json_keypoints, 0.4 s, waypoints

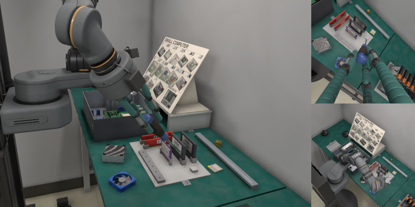R 332 -326 211, 58 15 -80, 82 -12 56, 34. Base. Camera 102 -894 491, 37 86 -35, 93 -37 5
{"arm": {"points": [262.4, -344.0, 306.9, 309.7, -322.4, 195.5, 353.4, -329.0, 225.6]}, "base": [0.0, 0.0, 0.000]}

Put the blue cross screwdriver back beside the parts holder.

{"arm": {"points": [208.7, -401.9, 211.4, 307.5, -387.4, 144.1, 317.4, -387.9, 161.7]}, "base": [0.0, -0.5, 0.000]}
